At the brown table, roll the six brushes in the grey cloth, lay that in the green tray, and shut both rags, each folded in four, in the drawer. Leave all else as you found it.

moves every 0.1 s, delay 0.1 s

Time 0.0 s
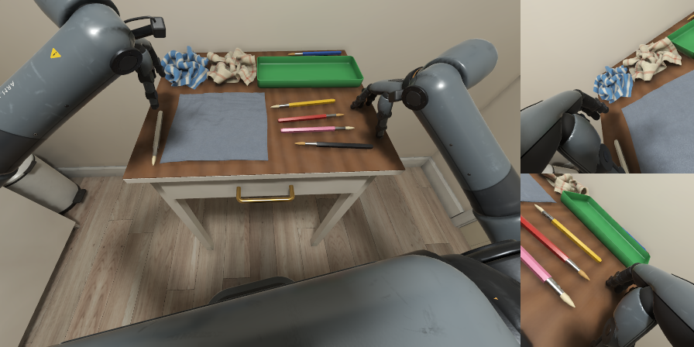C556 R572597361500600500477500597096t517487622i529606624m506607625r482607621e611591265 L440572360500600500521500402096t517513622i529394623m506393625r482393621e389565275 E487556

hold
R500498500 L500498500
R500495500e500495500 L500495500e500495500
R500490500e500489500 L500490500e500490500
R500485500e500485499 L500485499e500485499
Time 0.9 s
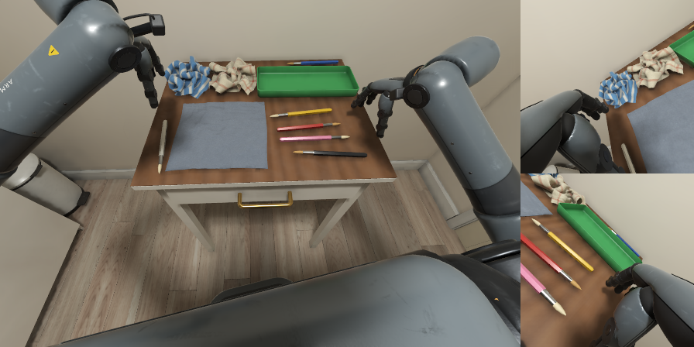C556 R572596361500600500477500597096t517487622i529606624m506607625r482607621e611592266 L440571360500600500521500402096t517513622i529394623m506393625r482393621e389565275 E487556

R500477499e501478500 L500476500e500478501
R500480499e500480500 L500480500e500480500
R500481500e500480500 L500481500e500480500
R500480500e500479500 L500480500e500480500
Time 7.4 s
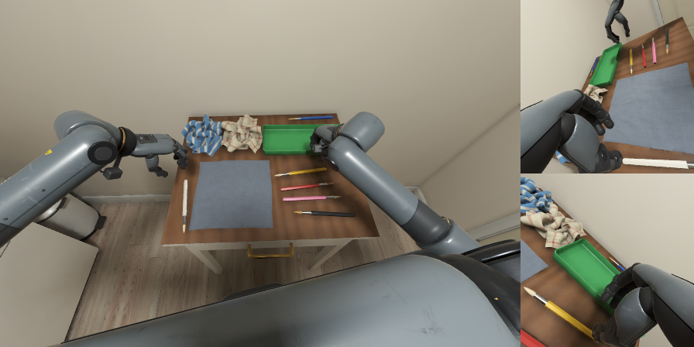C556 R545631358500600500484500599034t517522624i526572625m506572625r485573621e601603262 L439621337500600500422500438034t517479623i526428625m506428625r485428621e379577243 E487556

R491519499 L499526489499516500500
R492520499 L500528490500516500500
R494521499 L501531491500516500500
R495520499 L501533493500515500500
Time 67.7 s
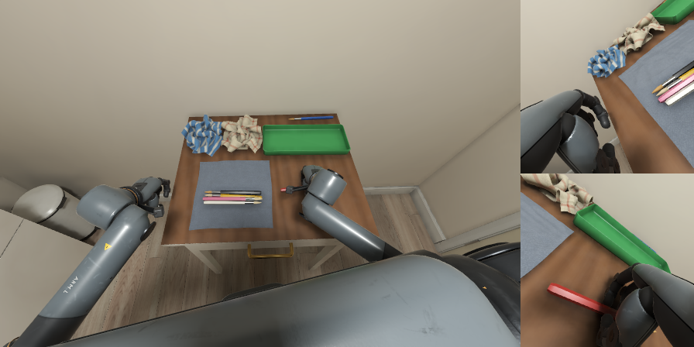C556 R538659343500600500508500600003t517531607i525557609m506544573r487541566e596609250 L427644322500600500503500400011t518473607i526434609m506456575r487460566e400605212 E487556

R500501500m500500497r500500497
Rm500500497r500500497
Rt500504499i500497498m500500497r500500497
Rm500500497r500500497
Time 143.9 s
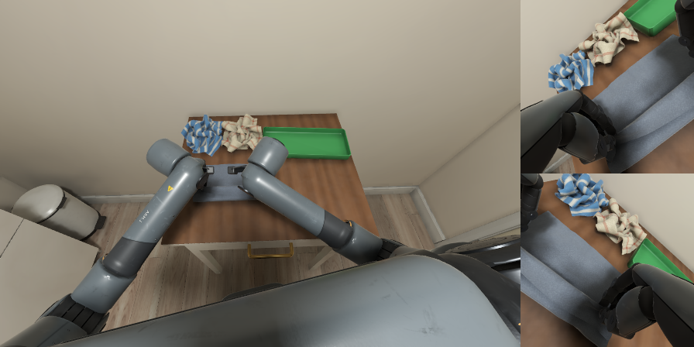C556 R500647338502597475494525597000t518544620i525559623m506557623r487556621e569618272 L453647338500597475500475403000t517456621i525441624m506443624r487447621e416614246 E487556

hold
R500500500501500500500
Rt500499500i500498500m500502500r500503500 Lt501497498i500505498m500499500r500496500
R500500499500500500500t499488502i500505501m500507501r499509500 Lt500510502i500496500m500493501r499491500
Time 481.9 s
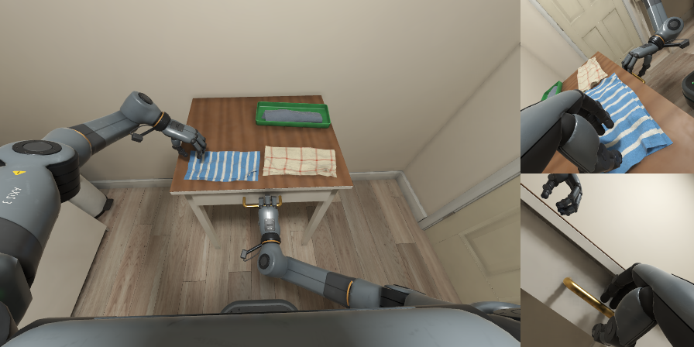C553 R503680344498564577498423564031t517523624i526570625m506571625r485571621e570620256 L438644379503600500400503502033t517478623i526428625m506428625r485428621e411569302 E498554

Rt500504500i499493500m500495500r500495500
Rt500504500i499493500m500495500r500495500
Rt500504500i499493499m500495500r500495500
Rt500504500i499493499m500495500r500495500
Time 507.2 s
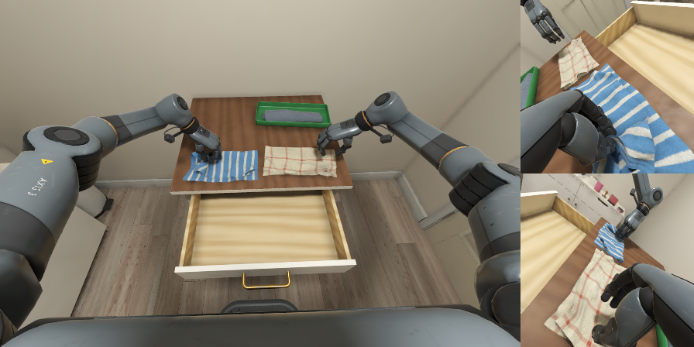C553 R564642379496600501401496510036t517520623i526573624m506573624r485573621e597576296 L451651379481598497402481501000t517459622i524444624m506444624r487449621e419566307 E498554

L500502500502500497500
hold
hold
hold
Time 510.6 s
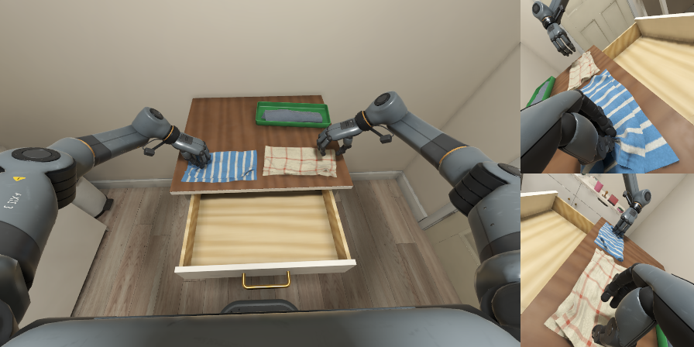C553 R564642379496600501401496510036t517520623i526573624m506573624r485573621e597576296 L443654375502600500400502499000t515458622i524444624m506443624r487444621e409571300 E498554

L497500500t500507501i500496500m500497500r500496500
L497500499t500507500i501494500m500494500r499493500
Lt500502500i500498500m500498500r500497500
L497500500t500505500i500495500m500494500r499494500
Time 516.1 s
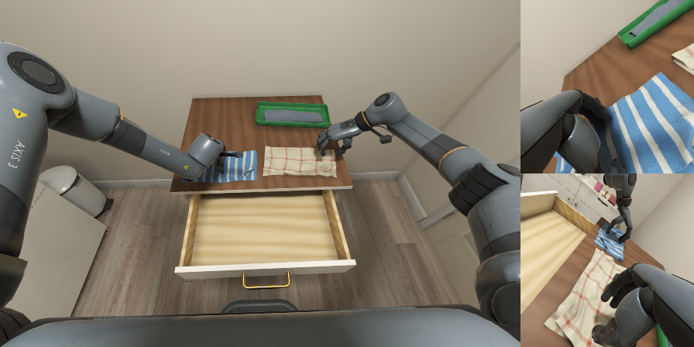C553 R564642379496600501401496510036t517520623i526573624m506573624r485573621e597576296 L463654377500600501513501401059t517491623i527415625m506415624r484415621e423538311 E498554

hold
L500501500
hold
hold
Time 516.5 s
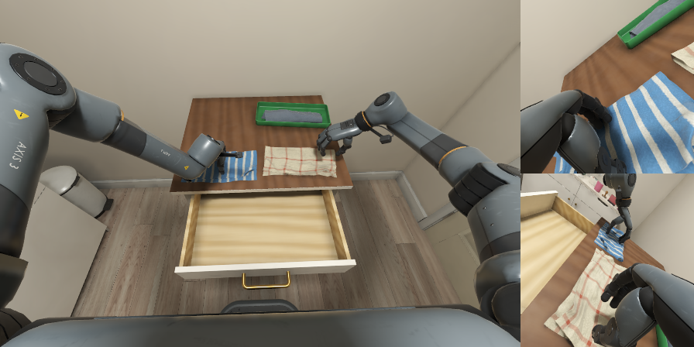C553 R564642379496600501401496510036t517520623i526573624m506573624r485573621e597576296 L463654377500600501513501401059t517491623i527415625m506415624r484415621e423539311 E498554

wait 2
L500501499
hold
L500501500
L500502500
L500502500
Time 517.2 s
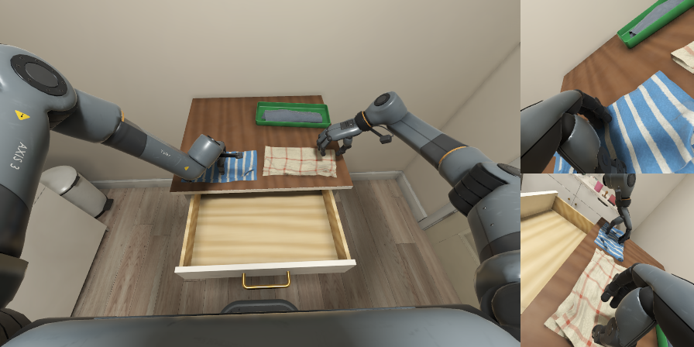C553 R564642379496600501401496510036t517520623i526573624m506573624r485573621e597576296 L463655377500600501513501401059t517491623i527415625m506415624r484415621e423539311 E498554

L500502500
L500502499
L500502499
hold
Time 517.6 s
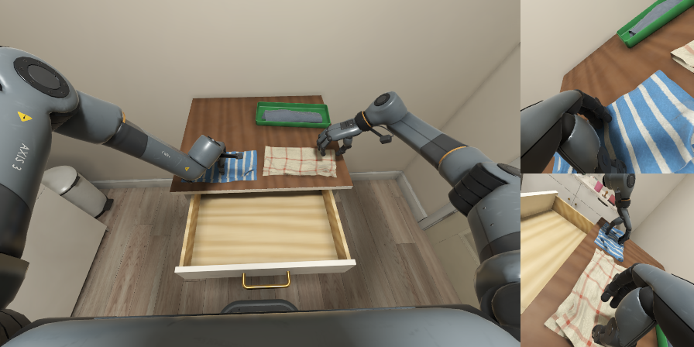C553 R564642379496600501401496510036t517520623i526573624m506573624r485573621e597576296 L463655377500600501513501401060t517491623i527415625m506415624r484415621e423540311 E498554

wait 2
L500503500499500500500
L500503500498501500500t500500501
L499502501499503500500
L499502502499506500500
L498503504499510500500
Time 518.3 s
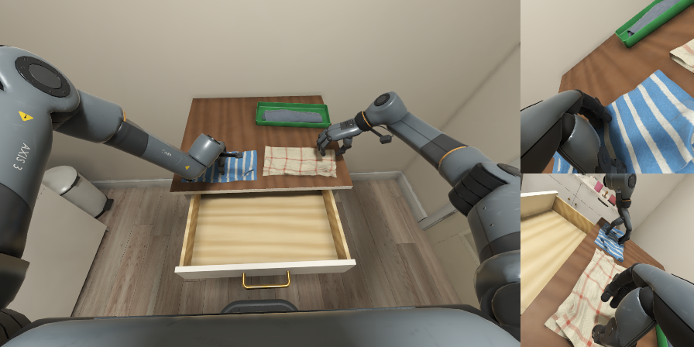C553 R564642379496600501401496510036t517520623i526573624m506573624r485573621e597576297 L463655377500600500511500401060t517492624i527415625m506415624r484415621e423540311 E498554

L498503505500513500500i500502500m500500501r500504500
L498502505500514499500t500495499i500504500m500501500r501506500
L498502505500514499500t500490499i500506500m500502500
L498503505500515500500i500505500m500503500r500504500
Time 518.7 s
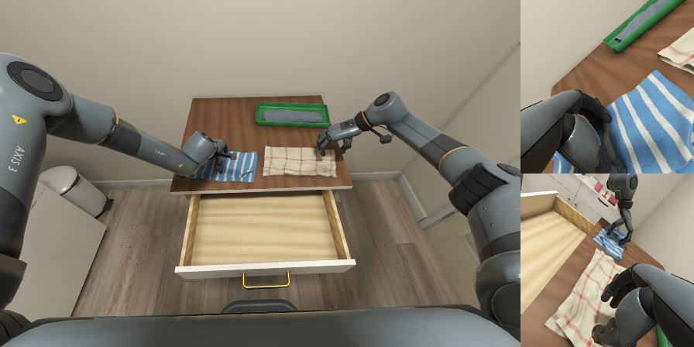C553 R564642379496600501401496510036t517520623i526573624m506573624r485573621e597576297 L463655379500600500497500400059t517492624i527416625m506416624r484417621e420541310 E498554

L498502505500515500500i500504500m500503500r500505500
L498502504499515500500i500503500m500503500r501506500
L498502504500515500500t500499500i500503500m500503500r500506500
L498503503500515500500
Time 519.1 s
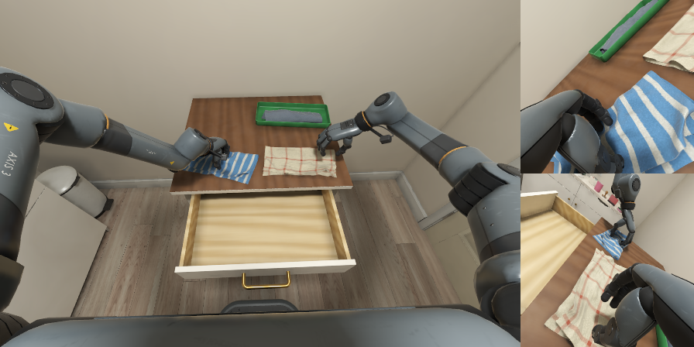C553 R564642379496600501401496510036t517520623i526573624m506573624r485573621e597576297 L462655381500600500472500404045t517483623i526423624m506421624r485424621e416544309 E498554

L498502502500515500500r500503500
L497502502500515500500i500501500m500501500
L497503501500515500500r500502500
L498503500499515500500
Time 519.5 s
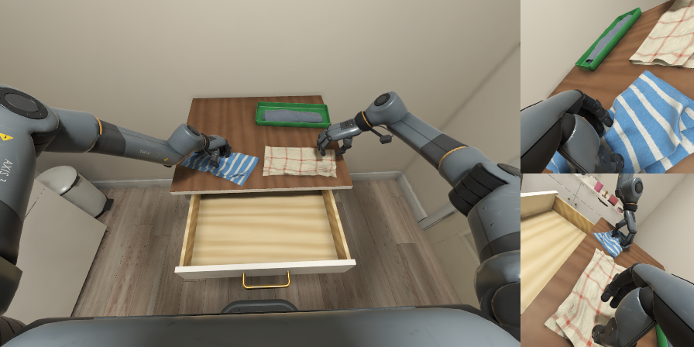C553 R564642379496600501401496510036t517520623i526573624m506573624r485573621e597576297 L462656382500600500454500411042t518483623i526424624m506423624r485429621e412549307 E498554

L498502499499515500500
L498502499500515500500
L498503498500515500500
L498503497500514500500t499501500
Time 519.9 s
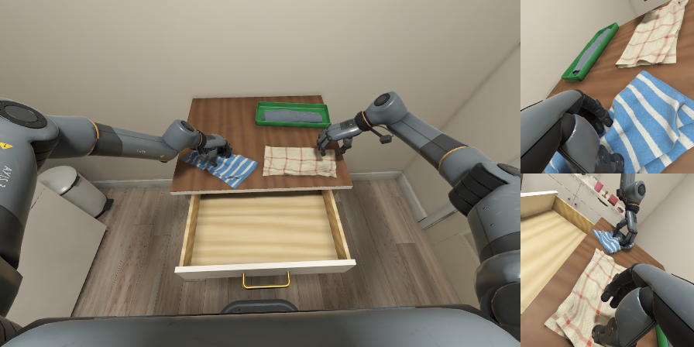C553 R564642379496600501401496510036t517520623i526573624m506573624r485573621e597576296 L461655382500600500434500425042t518483623i526425624m506424624r485430621e410553305 E498554

L498503496500515500500
L498503496499515500500
L498503496499515500500
L498503495500515500500
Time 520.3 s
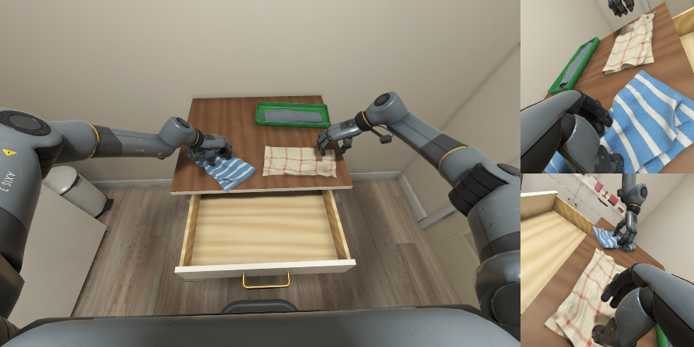C553 R564642379496600501401496510036t517520623i526573624m506573624r485573621e597576297 L461655381500600500419500441041t517483623i526425624m506424624r485430621e410557305 E498554

L498503493500515500500
L498503493500515501500
L498503493500515501500
L499503493499515500500
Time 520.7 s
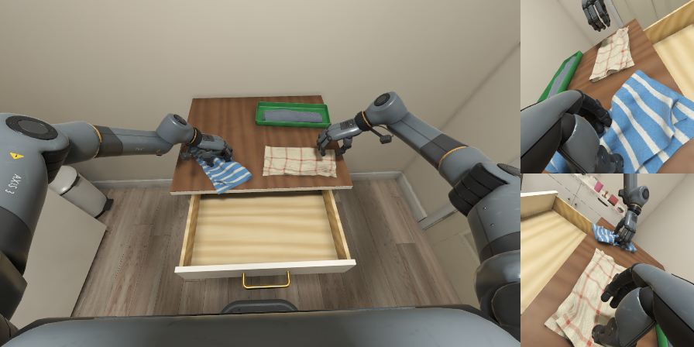C553 R564642379496600501401496510036t517520623i526573624m506573624r485573621e597576297 L460655379500600500408500461041t517483623i526425624m506424624r485430621e411559305 E498554

L499503493499514500500
L499503493500512500500
L499503494500509500500
L499503496499507501500
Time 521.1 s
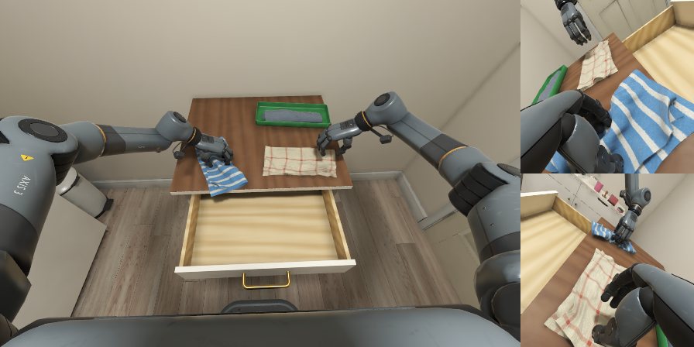C553 R564642379496600501401496510036t517520623i526573624m506573624r485573621e597576296 L460655377500600500402500478041t517483623i526425624m506424624r485430621e412561305 E498554

L499503497499504501500
L499503498500502500500
hold
hold
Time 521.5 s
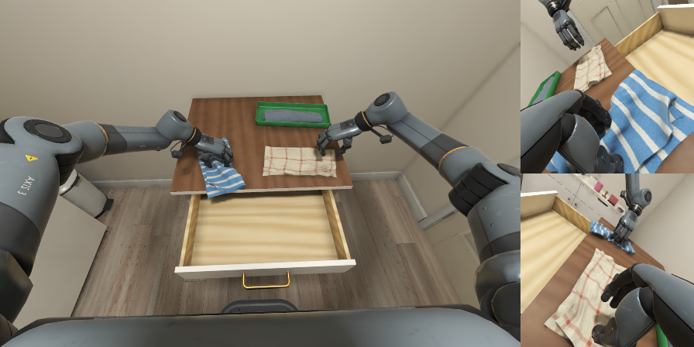C553 R564642379496600501401496510036t517520623i526573624m506573624r485573621e597576296 L460655376500600500401500486042t516483623i526425624m506424624r485430621e413561306 E498554

hold
L500501499t500502501i500498501m500499501r500496500
Lt500504501i500495501m500496501r499491500
Lt500505500i501493500m500494500r499488500
L499501499t500505500i501493500m500494500
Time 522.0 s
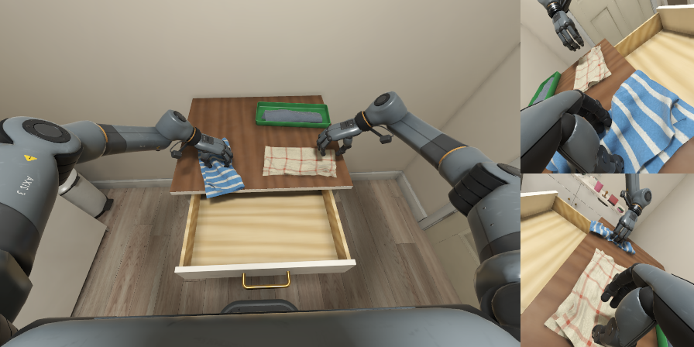C553 R564642379496600501401496510036t517520623i526573624m506573624r485573621e597576296 L460655376500600500401500486043t516484624i526425625m506424624r485428621e413561306 E498554

Lt501504500i501494500m500495500
L500500500t501503500i500496500m500496500
Li500497500
Lt500504499i500495499m500497500r500497500
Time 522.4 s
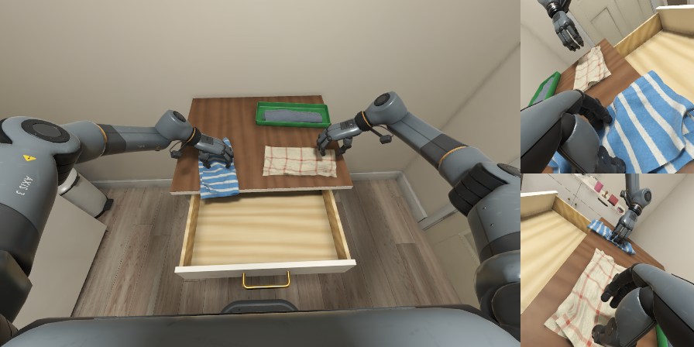C553 R564642379496600501401496510036t517520623i526573624m506573624r485573621e597576296 L460655376500600500401500486055t517489624i527417625m506417624r484418621e413561306 E498554

L500501500
Lt500504500i500495500m500497501r500496500
Lt500502500i500499500
Li500501500m500497500
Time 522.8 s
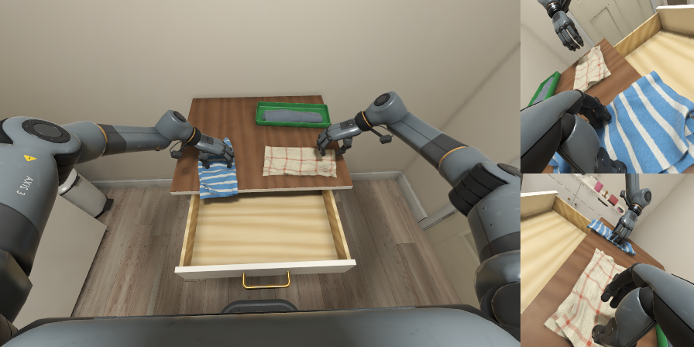C553 R564642379496600501401496510036t517520623i526573624m506573624r485573621e597576296 L460655376500600500401500486065t517494623i527411624m506414625r484414621e413561306 E498554

Lt500499500i500502500m500497500
hold
L500500500
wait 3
L501500499
L501500497m500500501
L500501495
L499501494
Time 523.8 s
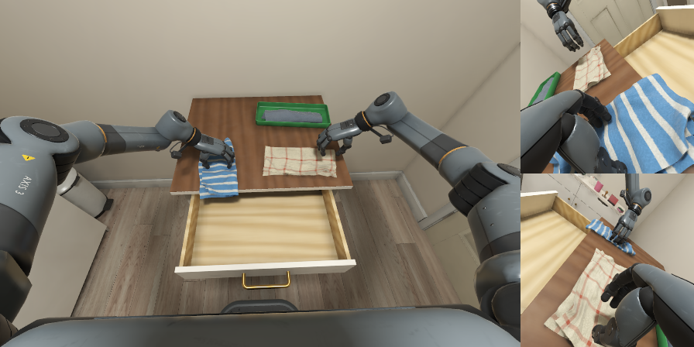C553 R564642379496600501401496510036t517520623i526573624m506573624r485573621e597576296 L460655375500600500401500486064t517493623i527413624m506412625r484413621e413560305 E498554

L500501493
L500501494
L500501496m500501499
L500501498
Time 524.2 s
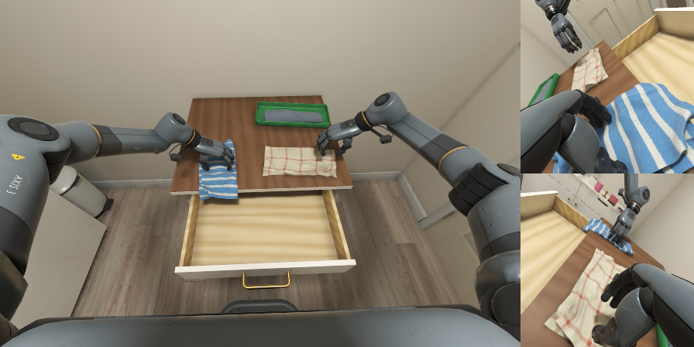C553 R564642379496600501401496510036t517520623i526573624m506573624r485573621e597576296 L460655373500600500401500486064t517493623i527413624m506412625r484413621e410559305 E498554

hold
L500500499
hold
hold
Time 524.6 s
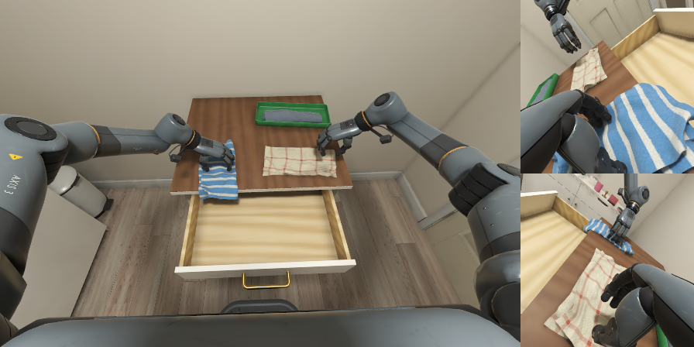C553 R564642379496600501401496510036t517520623i526573624m506573624r485573621e597576296 L460655372500600500401500486064t517493623i527413624m506413624r484413621e410559304 E498554

L500492500t500496500i500503500m500502500r500502500
L500484500t500494500i499506500m500505500r500504500
L500479498501497499500t500494500i499506500r500504500
L500478495501494498500m500505500r500505500
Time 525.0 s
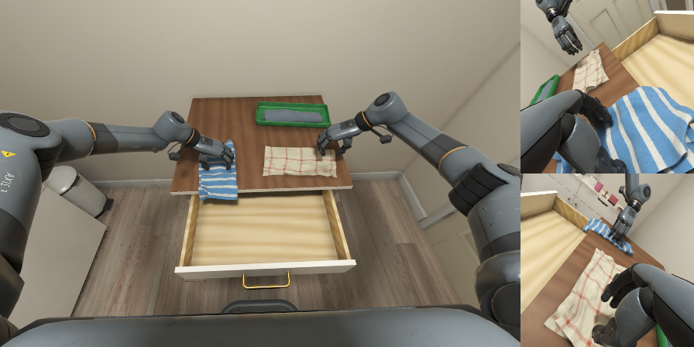C553 R564642379496600501401496510036t517520623i526573624m506573624r485573621e597576296 L460652372500600500401500486058t517490623i527416624m506415624r484415621e409556304 E498554

L500483491502490497500t500493500i500504500m500501500r501507500
L499491487502486495500t501480497i499511499m500505499r500502500
L500495485502485494500t500497500i500502500m500501500
L500495486503485494500t499507501i500497501
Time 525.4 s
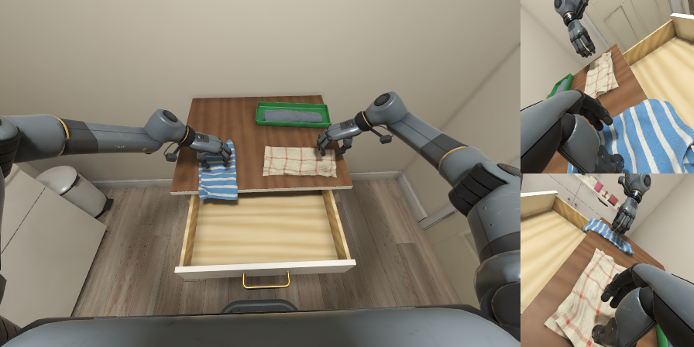C553 R564642379496600501401496510036t517520623i526573624m506573624r485573621e597576296 L460645368504600503404505472041t517479623i526424624m506419624r485421621e400550299 E498554

L500494486503485495500m500499501
L500495485503484495500i500497500
L501495485503484494500t500502500
L500495485503485494500
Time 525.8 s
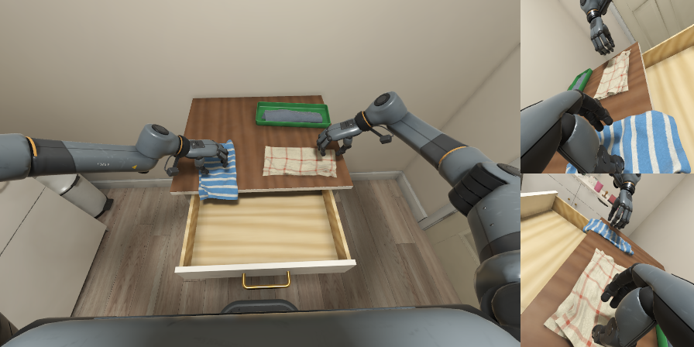C553 R564642379496600501401496510036t517520623i526573624m506573624r485573621e597576296 L461643362511599509414514451049t516486624i526421625m506420625r484420621e390550289 E498554

L500495486503485495500
L500496485503485495500
L501499484505485495500
L501502483506486496500
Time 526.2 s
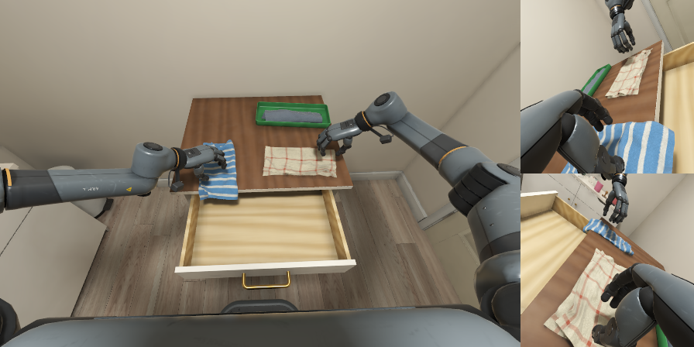C553 R564642379496600501401496510036t517520623i526573624m506573624r485573621e597576296 L461641356516597516429523433049t516486624i527420625m506420625r484420621e382556277 E498554

L501504482507486496500
L502504483508486496500
L503506483508485497500
L503506482508485497500
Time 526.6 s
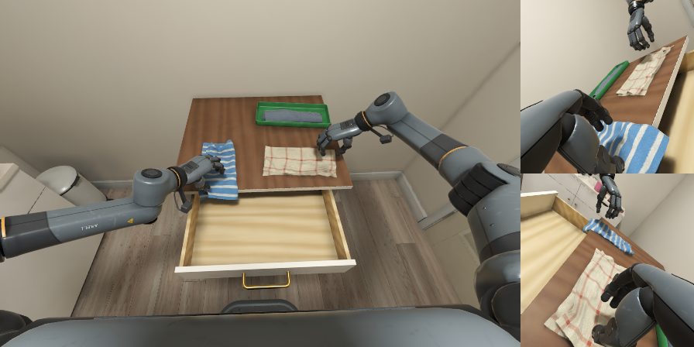C553 R564642379496600501401496510036t517520623i526573624m506573624r485573621e597576296 L462642349517594530447534422050t516486624i527420625m506420625r484420621e378571262 E498554

L503506482508486497500
L503506482509486497500
L504506482509486497500
L504506482508486496500e512525478
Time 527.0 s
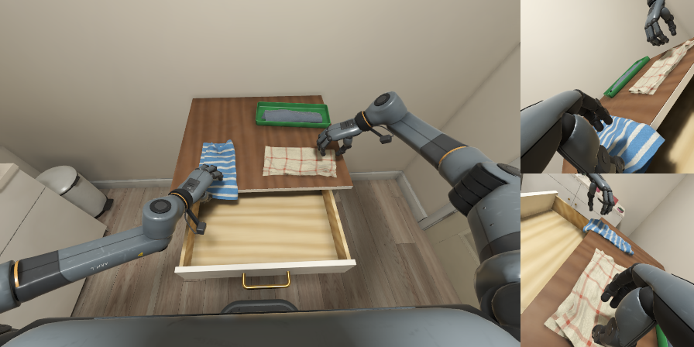C553 R564642379496600501401496510036t517520623i526573624m506573624r485573621e597576296 L463644342513589545467546418050t516486624i527420625m506420625r484420621e381585248 E498554

L504506483508486496500
L503508483508486497500
L503512485507486498500
L503517487507486498500
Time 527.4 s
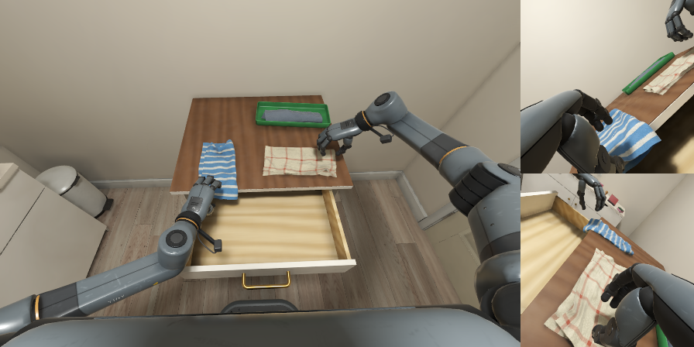C553 R564642379496600501401496510036t517520623i526573624m506573624r485573621e597576296 L464646335506582557488558419050t516486624i527420625m506420625r484420621e387595239 E498554

L503521492507488499500
L503523496505491500500
L502518498503494500500
L501511499502496500500
